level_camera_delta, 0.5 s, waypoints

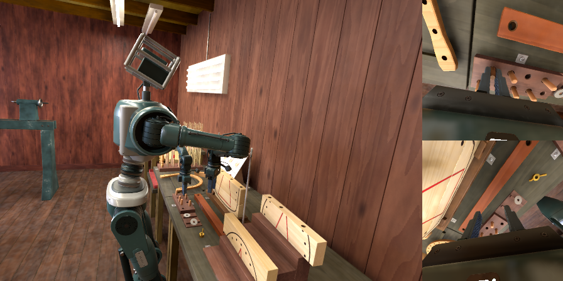R 43 479 1137, -1 100 1, -33 0 -95, 50. L -118 604 1336, 0 100 -1, 35 -1 -94, 11. Base. Camera 653, 2 19 98, 100 -8 0

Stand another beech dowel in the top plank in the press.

R446550509500458500472 L500500500500500500489
